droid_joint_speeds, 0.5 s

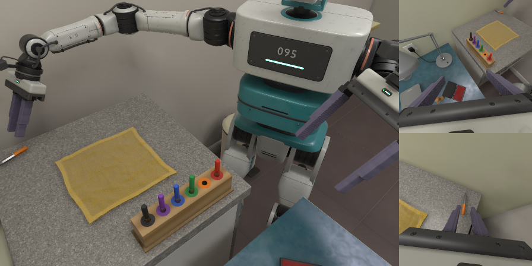R joints 83 81 -83 64 -84 55 -12, 544 -672 949, 57 -8 -82, -13 -99 0, 32. L joints 136 67 -106 129 -70 64 -164, 409 152 1124, 42 -45 -79, -74 -68 0, 128. Torso joints 347. Base. Camera 834 122 1517, -65 -35 -68, -48 88 0

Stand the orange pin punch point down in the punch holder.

[-0.08, -0.05, -0.02, -0.06, 0.04, -0.10, -0.03, 0.75, 0.00, 0.00, 0.00, 0.00, 0.00, 0.00, 0.00, 0.00, 0.000, 0.000, 0.000, 0.000]
